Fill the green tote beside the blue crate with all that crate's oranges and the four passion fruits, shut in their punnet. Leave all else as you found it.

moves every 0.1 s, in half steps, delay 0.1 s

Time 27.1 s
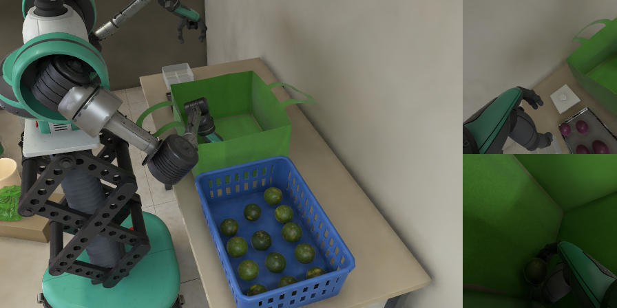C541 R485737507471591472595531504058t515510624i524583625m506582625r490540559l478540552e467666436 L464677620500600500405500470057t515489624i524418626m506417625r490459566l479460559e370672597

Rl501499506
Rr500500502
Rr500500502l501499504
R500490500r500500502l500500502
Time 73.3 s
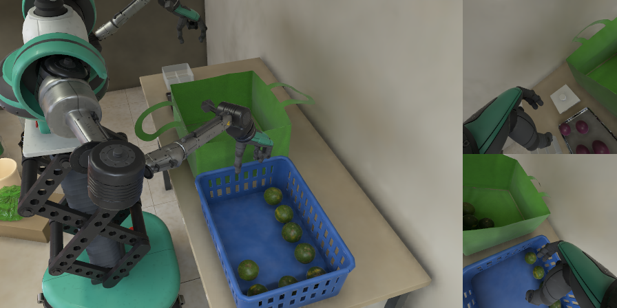C541 R513693456489599492567513574069t515505625i524589626m506589625r490540566l478539559e449624379 L464677620500600500405500470057t515489624i524418626m506417625r490459566l479460559e370672597

R503550397513504509500
R501552398510502507500
R501554401507500504500
R500554402504500504500
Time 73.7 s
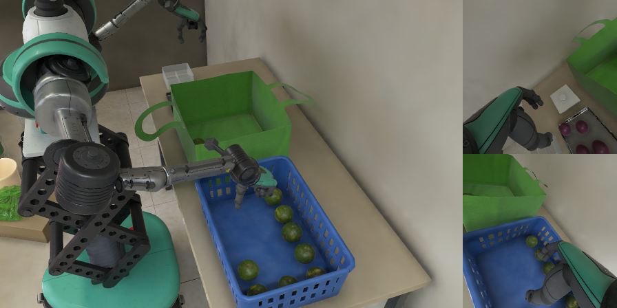C541 R513703438484599501567510573069t515505625i524589626m506589625r490540566l478539559e442621376 L464677620500600500405500470057t515489624i524418626m506417625r490459566l479460559e370672597

R499558404
R499560407500500500500
R499568412
R500566426
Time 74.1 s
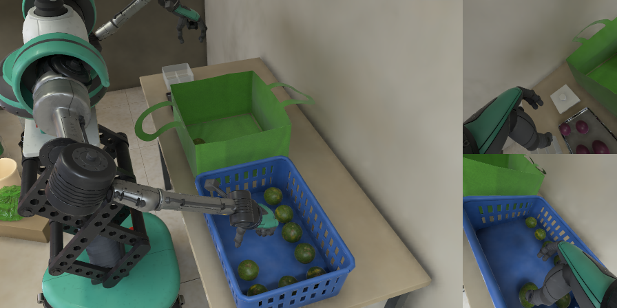C541 R513716417483598502567510573069t515505625i524589626m506589625r490540566l478539559e440621375 L464677620500600500405500470057t515489624i524418626m506417625r490459566l479460559e370672597

R498542458
R499512486
hold
hold
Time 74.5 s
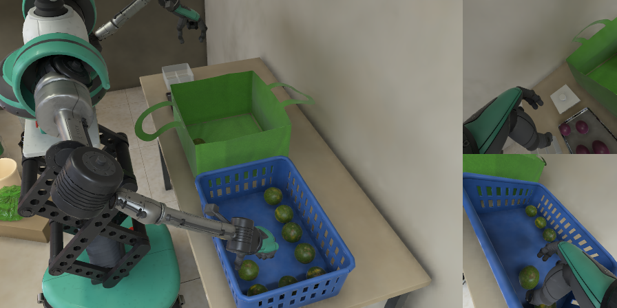C541 R513723409483598502567510573069t515505625i524589626m506589625r490540566l478539559e441624376 L464677620500600500405500470057t515489624i524418626m506417625r490459566l479460559e370672597

hold
R500500500
hold
R499502501
hold
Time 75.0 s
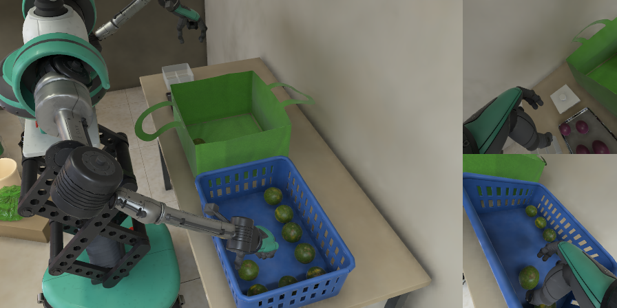C541 R513723410483599502567510573069t515505625i524589626m506589625r490540566l478539559e441624376 L464677620500600500405500470057t515489624i524418626m506417625r490459566l479460559e370672597

hold
hold
R500538500
R499572499
R499574499
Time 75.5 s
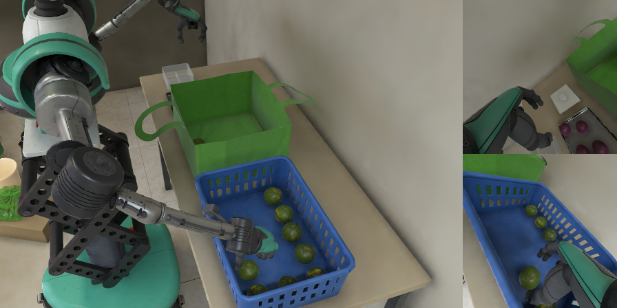C541 R513726410483599502567510573069t515505625i524589626m506589625r490540566l478539559e442625376 L464677620500600500405500470057t515489624i524418626m506417625r490459566l479460559e370672597

R499552499
R499528499499500499500
hold
hold
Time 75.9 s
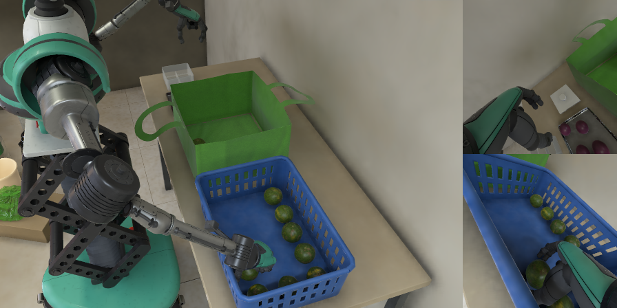C541 R513738409483598502567510573069t515505625i524589626m506589625r490540566l478539559e446632379 L464677620500600500405500470057t515489624i524418626m506417625r490459566l479460559e370672597

Rt500502500i500498500m500497500
Rt500508500i500492500m500492500
Rt500511500i500489500m500488500
Rt500511500i500489500m500488500
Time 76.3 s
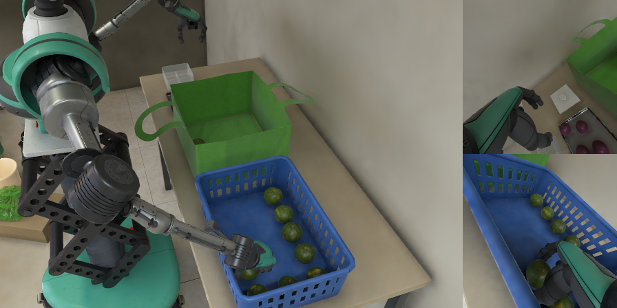C541 R513738409483599502567510573060t515509625i524584626m506584625r490540566l478539559e446632379 L464677620500600500405500470057t515489624i524418626m506417625r490459566l479460559e370672597

Rt500510500m500494500
Rt500496500i500495500m500501500
Rt500501499i500498499m500498499
Rt501508498i499496499m500494498r500500498l501500499
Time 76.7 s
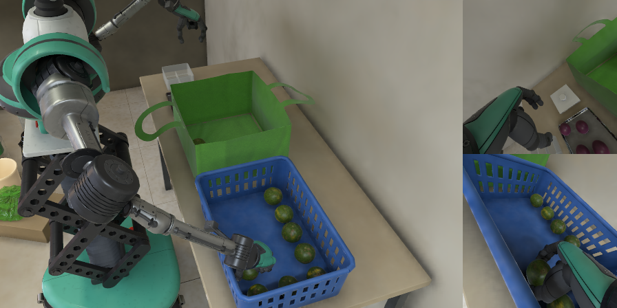C541 R513738410483599502567510573050t515513625i524577626m506579626r490540566l478539559e446632379 L464677620500600500405500470057t515489624i524418626m506417625r490459566l479460559e370672597

Rt501518498i499494499m500491498r500500497l501500497
Rt501518498
R500496503t501518498i499491499m500490498r500500497
R499476510m500489498r500500497l501501498
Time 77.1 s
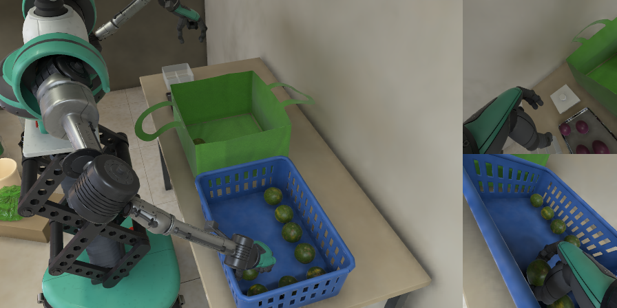C541 R513738409483599502567510573047t515515624i523576625m506578625r490540563l479539557e446632379 L464677620500600500405500470057t515489624i524418626m506417625r490459566l479460559e370672597

R500454521l501501498
R499438543r500500497l500501498
R496430564
R494428578t500518497i500492499m500491498r500501497l500500498
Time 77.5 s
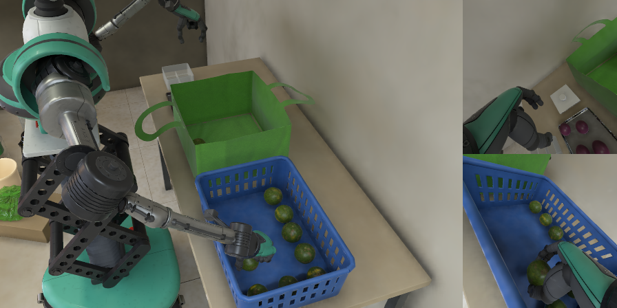C541 R512728416483599501567510573046t515515624i523574625m506576625r490540560l479540554e443626377 L464677620500600500405500470057t515489624i524418626m506417625r490459566l479460559e370672597

R492430585
R493434588r500501498l500501498
R491438590
R491440592
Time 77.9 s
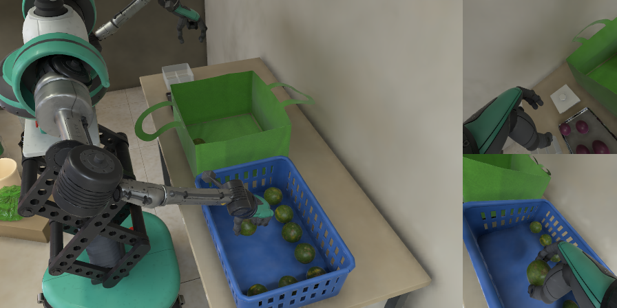C541 R511715432483599501567511573046t515515624i524574625m506577625r490541558l479540553e442623376 L464677620500600500405500470057t515489624i524418626m506417625r490459566l479460559e370672597

R490442594499502501500r500501499l500501499
R490442594499506501500
R487442594497506500500e530502514
R484442594497506500500r499501499e538502521
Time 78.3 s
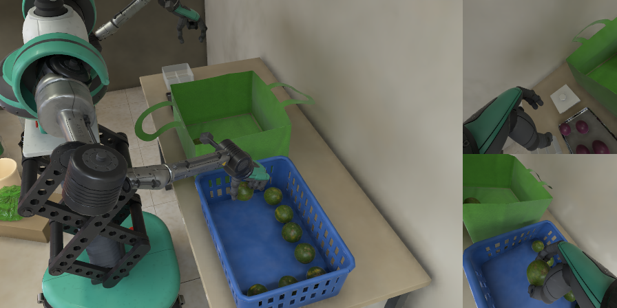C541 R508702454483599500569512572046t515515624i524574625m506577625r490542556l478542551e447624378 L464677620500600500405500470057t515489624i524418626m506417625r490459566l479460559e370672597

R484442594497508500500e542512528
R480446593496508502500e547512532
R479448594494508500500e556512543
R476450597494508500500
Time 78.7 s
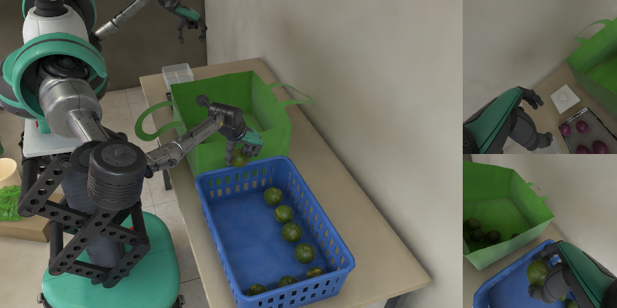C541 R505690474483599498572514568046t515515624i524574625m506577625r490542556l478542551e457626385 L464677620500600500405500470057t515489624i524418626m506417625r490459566l479460559e370672597

R472456599494508500500t502518498r500501500
R468470601494508500500
R466488602494508500500
R466512599494508500500e559520592
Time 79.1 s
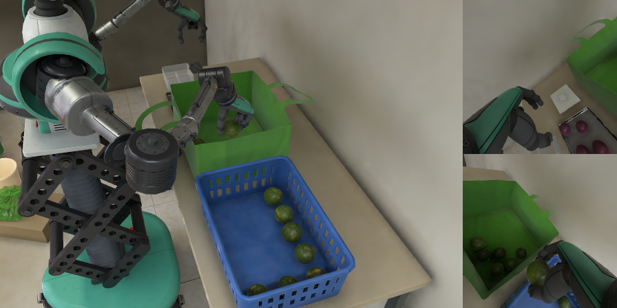C541 R498682495483598494576517563046t515515625i524574625m506577625r490543556l478542551e471630401 L464677620500600500405500470057t515489624i524418626m506417625r490459566l479460559e370672597

R469534593493508499500
R474556587494508497500
R478570580496508499500
R482580570497506500500
